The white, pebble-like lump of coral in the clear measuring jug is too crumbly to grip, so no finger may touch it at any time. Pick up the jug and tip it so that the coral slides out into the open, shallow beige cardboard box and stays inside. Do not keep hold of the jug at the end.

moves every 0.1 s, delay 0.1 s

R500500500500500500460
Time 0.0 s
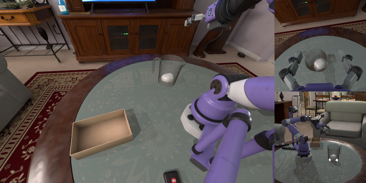C545 R558527364488550586599511508082

R498502503498500501460
R495505508495500503460
R489508514491500504500
R482513519487501504500
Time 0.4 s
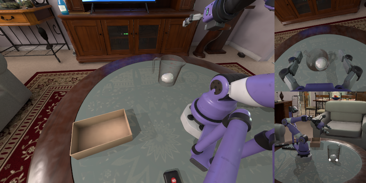C545 R555529368486556582599516507071

R476516520485503504460
R470518518484505503478
R465519513484507500500
R462520508486509498500
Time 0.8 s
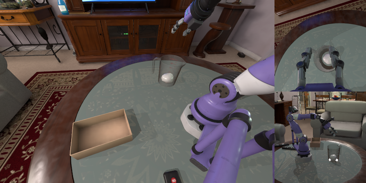C545 R542537376489574566598519495042

R460521502487511497500
R460522497489513495500
R463523492491514494500
R466524490493514494500
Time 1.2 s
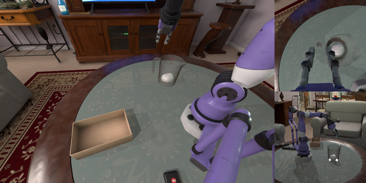C545 R525547375507585553596509473027

R474523490495513494500
R482522492496512494500
R490517495497509495500
R495512497499506496500
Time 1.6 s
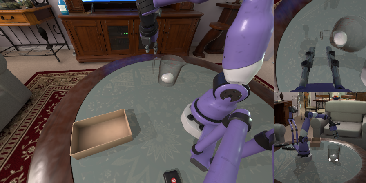C545 R516556371524586545590498456027

R497507498500504498500
hold
hold
hold
hold
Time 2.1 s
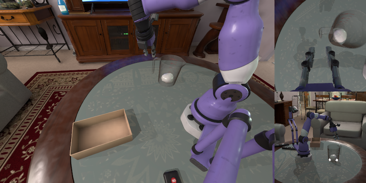C545 R515558371527586544588497453027

R503509506
R507519511
R510528514499501500500
R511534517
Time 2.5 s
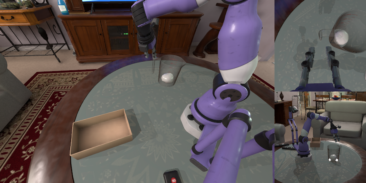C545 R518566375527586543588496452027

R511534517
R510530515
R508525513
R506521510
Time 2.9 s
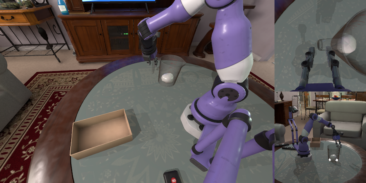C545 R522579382527586542588496452027

R505516507
R504510505
R502505503
hold
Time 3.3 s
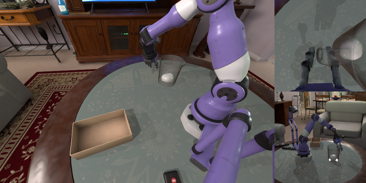C545 R524585384527586543588496452027

hold
R500500500500500500473
hold
hold
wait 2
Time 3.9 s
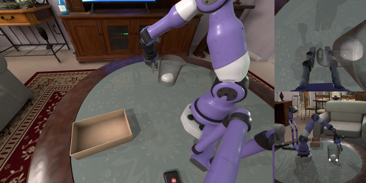C545 R524585384527586543588496452009

hold
hold
hold
R499492498501499500500
R498483496502498501500
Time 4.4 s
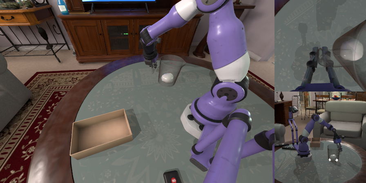C545 R524583384526586544588497453009

R493476492502496502500
R485472488501495503500
R476471483501493506500
R469472479501491509500
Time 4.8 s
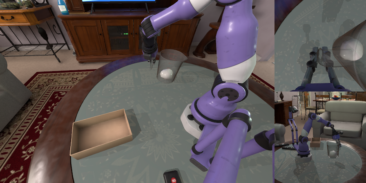C545 R517572379517586548591504460009

R465475476501491510500
R462477474500491511500
R461479472499491511500
R462481471499490511500
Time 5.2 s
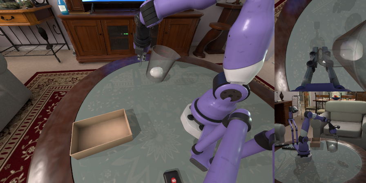C545 R504562369499587550594518471009

R462483470499490512500
R462483469499490512500
R463483467499490512500
R463484466498490512500
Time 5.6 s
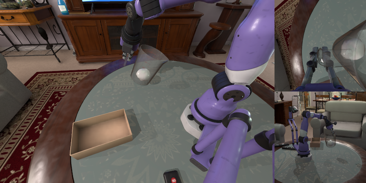C545 R487555355476585547592535484009

R464485465498490511500
R465485465498490511500
R465486464497491512500
R466486462497491512500
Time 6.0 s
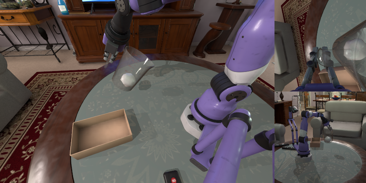C545 R470548338452579539585553496009

R467487461497490511500
R468488460497490511500
R469489459496490512500
R470491458496490511500
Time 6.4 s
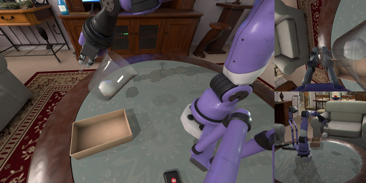C545 R456542320434570527574567505009

R471493457496490511500
R472495456495490511500
R474497455495490510500
R476500454495490510500
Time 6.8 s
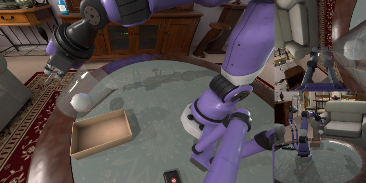C545 R443540301421560512561578510009

R477505453494490509500
R479510453494490508500
R482514454495490507500
R485516457495491506500
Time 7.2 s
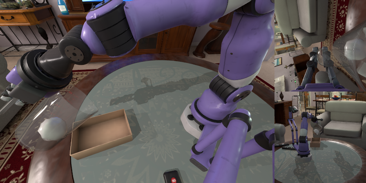C545 R434545281413550496549586511009

R489516463496492505500
R492515470496493504500
R495512478497495503500
R497508485498497502500
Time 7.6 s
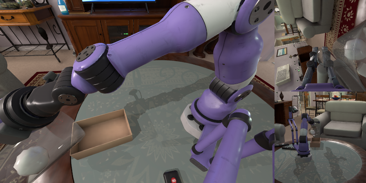C545 R430551268411543485542590511009

R498503492
hold
R500500500
hold
R500500501
R501499505497502501500
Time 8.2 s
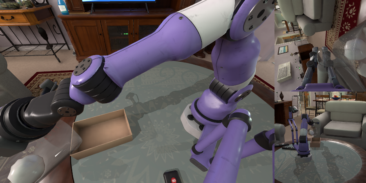C545 R430552266411543483541590510009

R503499511494504503500
R505498518492507504500
R506498523490509505500
R508498525487509507500
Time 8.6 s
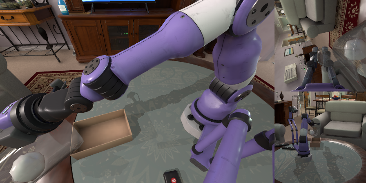C545 R431552272408536486537593498009

R510498526486509508500
R512498524486508508500
R512499522486507508500
R512500521485506508500
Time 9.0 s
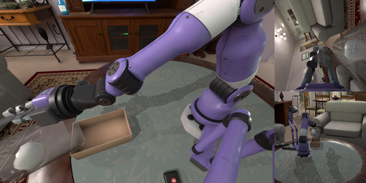C545 R436551283403522492523594474009

R512500520484505508500
R511501516486504508500
R509502514488503507500
R507503512489502506500
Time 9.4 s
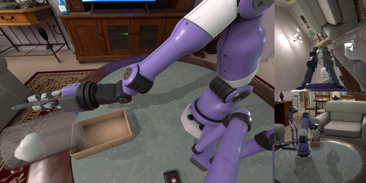C545 R442551291400508495510587452009

R506503511490501505500
R505502510491501505500
R505502510491501505500
R506503510491501505500
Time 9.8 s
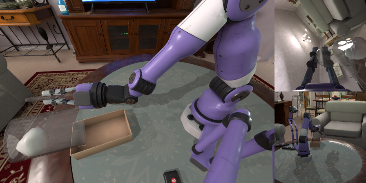C545 R444552296400499496502580440009

R506503510492501505500
R504502508493501503500
R503501505495501502500
R502500503497500502500
